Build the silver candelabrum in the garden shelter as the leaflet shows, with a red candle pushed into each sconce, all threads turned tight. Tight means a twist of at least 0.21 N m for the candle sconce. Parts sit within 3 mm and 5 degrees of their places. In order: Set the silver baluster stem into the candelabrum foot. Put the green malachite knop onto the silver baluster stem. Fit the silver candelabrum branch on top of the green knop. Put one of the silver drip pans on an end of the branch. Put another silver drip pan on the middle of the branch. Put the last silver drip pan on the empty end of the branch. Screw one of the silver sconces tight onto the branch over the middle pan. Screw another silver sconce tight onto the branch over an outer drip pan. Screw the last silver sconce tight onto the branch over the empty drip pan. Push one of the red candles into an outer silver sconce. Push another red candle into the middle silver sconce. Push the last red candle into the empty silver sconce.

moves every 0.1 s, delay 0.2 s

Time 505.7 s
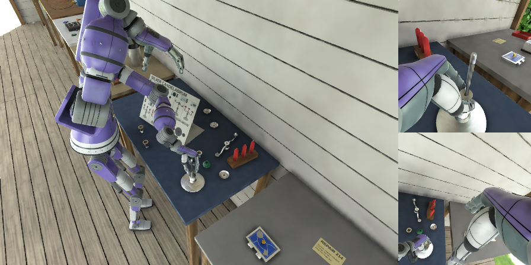C544 R469596425500600500600500508096t515488623i521606624m504606625r487607622e421606383 L490735423514577438402503482010t516472624i516440626m506455562r490457556e442689521

Lt499510500i499486499m500501505r500502505
Lt499516499i500483499m500501504r500501505
Lt500515500i500485500m500501507r500501505
Lt500508500m500500506r500501505
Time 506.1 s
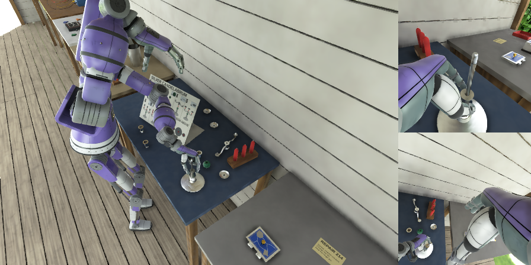C544 R469596425500600500600500508096t515488623i521606624m504606625r487607622e421606383 L490735423514577438402503482022t515480624i515429625m506456566r490458559e442689521

Lt500501500m500500506r500501504
Lr500501503
hold
Lm500500501
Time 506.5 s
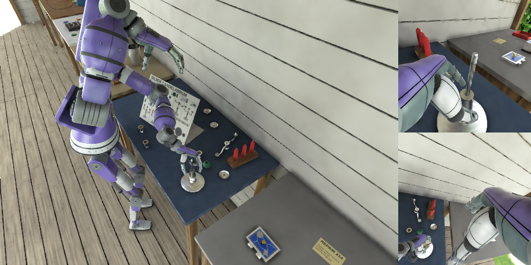C544 R469596425500600500600500508096t515488623i521606624m504606625r487607622e421606383 L490735423514577438402503482038t515490624i515418625m506456573r490460565e442689521

hold
L500499501
L498493506
L497485511
L498474514
L498464515501500500500e511483517
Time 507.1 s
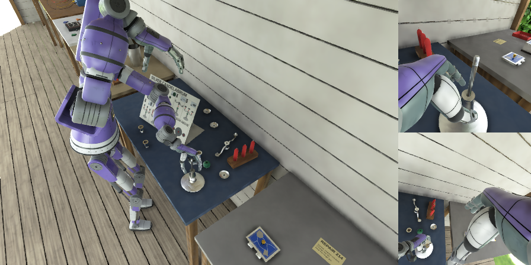C544 R469596425500600500600500508096t515488623i521606624m504606625r487607622e421606383 L489733425514577438402503482037t515489624i515418625m506456574r490460566e442689523

L499456514502500501500e514476515
L500451514503500501500e513472513
L500452518504500501500e512472515
L501452524504500501500e510471519
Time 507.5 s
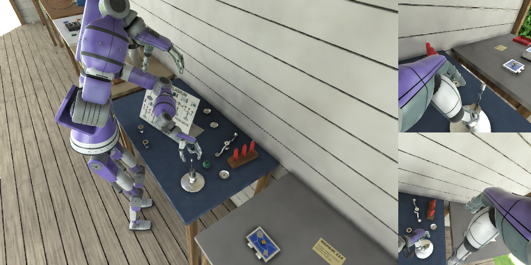C544 R469596425500600500600500508096t515488623i521606624m504606625r487607622e421606383 L489716431514578439402503481037t515489624i515418625m506456574r490460566e446682530

L501457530503500501500e508474524
L501460533503501501500e505475528
L501465538504501502500e502478531
L500467542504500501500e499479534
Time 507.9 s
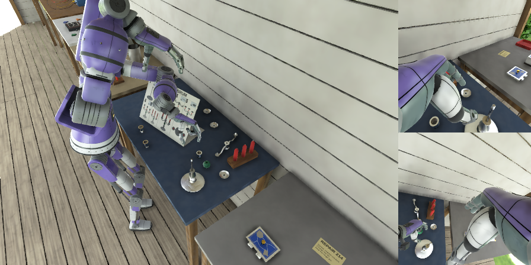C544 R469596425500600500600500508096t515488623i521606624m504606625r487607622e421606383 L489696442513581443402503481037t515489624i515418625m506456574r490460566e450671538

L499472544504500501500e496481537
L498477546504500501500e492483539
L497480548503501501500e488486541
L497482549503501502500e485488541
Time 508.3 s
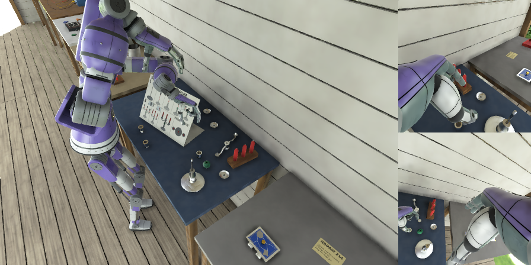C544 R469596425500600500600500508096t515488623i521606624m504606625r487607622e421606383 L488683461512584448402503482037t515489624i515418625m506456574r490460566e450662553

L496486550504500502500e482490540
L494488550504500501500e478490541
L493490550504500501500e475492540
L492492551504500501500e471493540
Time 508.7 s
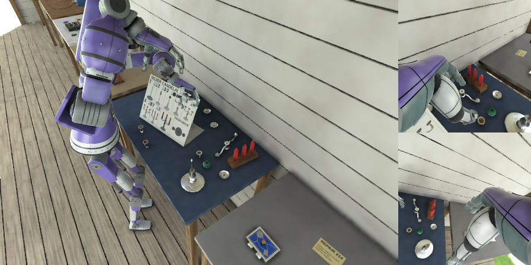C544 R469596425500600500600500508096t515488623i521606624m504606625r487607622e421606383 L486676483511587452402502482037t515489624i515418625m506456574r490460566e443656571

L491493552504500501500
L490494551503500501500
L489497550503500502500
L488499550504500502500
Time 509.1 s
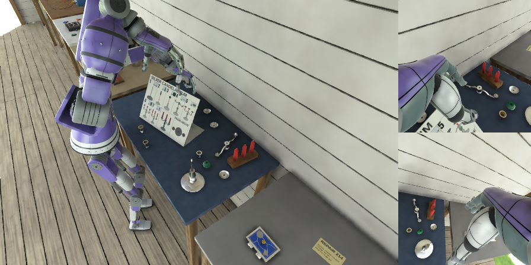C544 R469596425500600500600500508096t515488623i521606624m504606625r487607622e421606383 L482673505510589457402502482037t515489624i515418625m506456574r490460566e431653588

L486499550504501501500
L485499549503501501500
L484501549503500501500
L484502548504500501500
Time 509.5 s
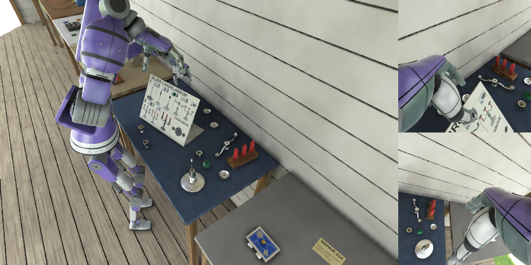C544 R469596425500600500600500508096t515488623i521606624m504606625r487607622e421606383 L476672527508592461401502483037t515489624i515418625m506456574r490460566e412652602

L483503548504500501500
L483504544503500501500
L484506537
L487507527
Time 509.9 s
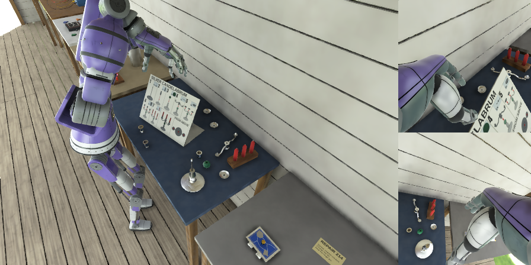C544 R469596425500600500600500508096t515488623i521606624m504606625r487607622e421606383 L469673548507594466401501483037t515489624i515418625m506456574r490460566e390650610

L493505514
hold
hold
hold
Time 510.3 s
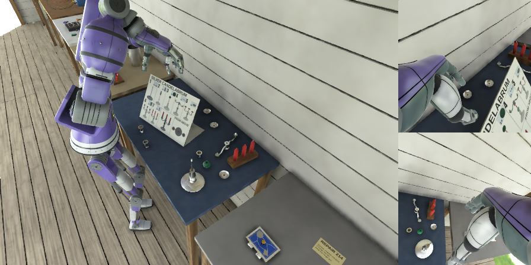C544 R469596426500600500600500508096t515488623i521606624m504606625r487607622e421606383 L464675558507594466401501483037t515489624i515418625m506456574r490460566e375647611

hold
R499500501
R501502505502499501500
R502504510505498501500
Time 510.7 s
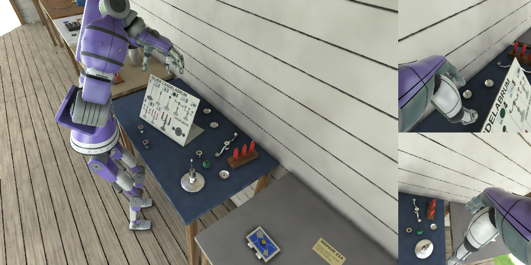C544 R469596425500600500600500508096t515488623i521606624m504606625r487607622e421606383 L464675558507594466401501483037t515489624i515418625m506456574r490460566e375647611

R503507515509497502500
R503508519512496503500
R502509524515496505500
R500509530519496507500e506510497
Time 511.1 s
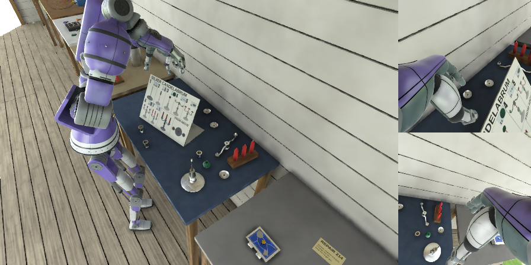C544 R469599431497600509599501512096t515488623i521606624m504606625r487607622e422607383 L464675558507594466401501483037t515489624i515418625m506456574r490460566e375647611

R497509535523495510500e506512496
R494507536525495513500e506514495
R491504538528496516500
R487498538531497520500
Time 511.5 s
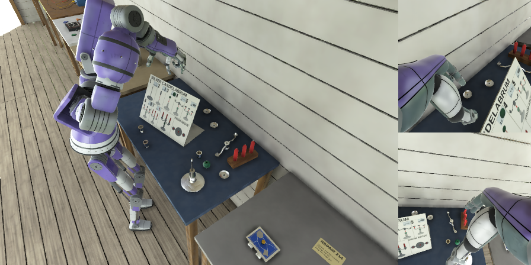C544 R468602446484591537598509520096t515488623i521606624m504606625r487607622e425612382 L464675558507594466401501483037t515489624i515418625m506456574r490460566e375647611

R485494536533498526500
R483486532535499532500
R485478526536499537500
R489471519537500542500
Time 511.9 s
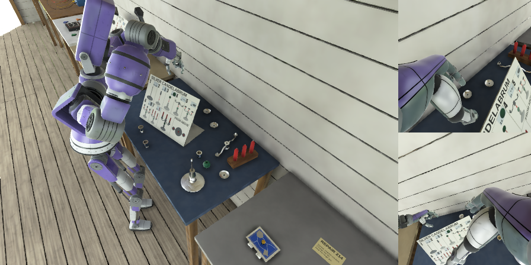C544 R461599463456555571590529532096t515488623i521606624m504606625r487607622e428620380 L464675558507594466401501483037t515489624i515418625m506456574r490460566e375647611

R495465510537500548500
R505460500537500553500
R518459491536500557500
R530464484535500559500
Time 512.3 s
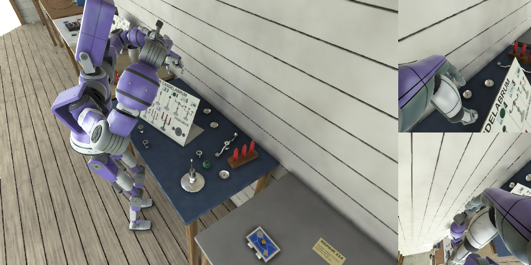C544 R457583470445477581560557557096t515488623i521606624m504606625r487607622e430630377 L464675558507594466401501483037t515489624i515418625m506456574r490460566e375647611

R540474478533499559500
R550487473532498561500
R558502469532497563500
R562519469532497565500
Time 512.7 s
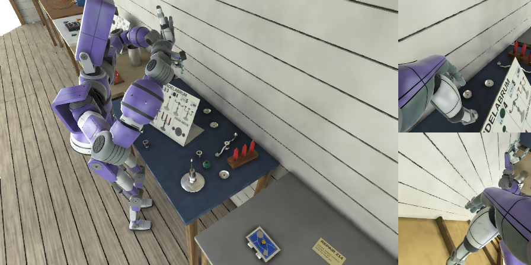C544 R473566462497414551508551586096t515488623i521606624m504606625r487607622e429638374 L464675558507594466401501483037t515489624i515418625m506456574r490460566e375647611

R561538471532497565500
R556556474531497566500
R547572478530498565500
R534583483529500564500
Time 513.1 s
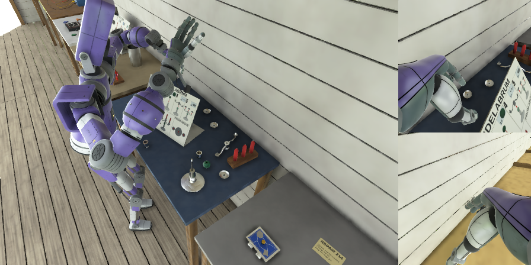C544 R502579448576436514478496598096t515488623i521606624m504606625r487607622e426646372 L464675558507594466401501483037t515489624i515418625m506456574r490460566e375647611

R520593488528501564500
R504592493525504560500
R491588495522507557500e494510497
R482581494519510553500e496511498
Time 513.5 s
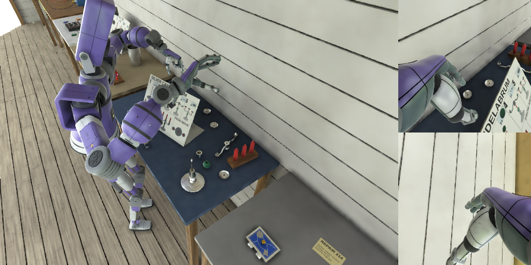C544 R515618441597522504509446584096t515488623i521606624m504606625r487607622e422651369 L464675558507594466401501483037t515489624i515418625m506456574r490460566e375647611

R478564492514514544500e499508500
R478551489511517538500e501507501
R481537486508520531500e504506503
R485529483506522526500e506507504
